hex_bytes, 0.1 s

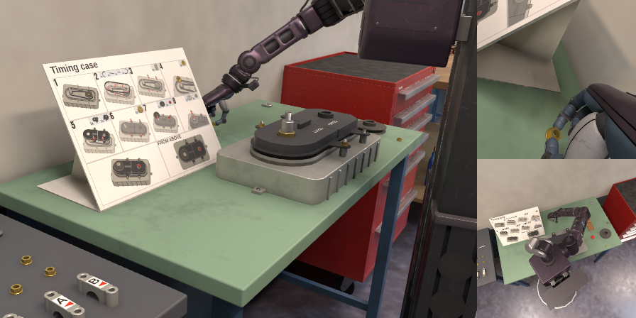R -46 408 1419, -1 100 0, -96 -1 -29, 5, tips 15 26 91, 15 49 92, 6 36 54, -8 34 49, -18 34 44. Base. Camera 455, 2 33 94, 100 -7 0

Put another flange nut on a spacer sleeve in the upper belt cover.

85372679B7FB7FA72AFFF800800800800800800800800800800800800800800800800800800
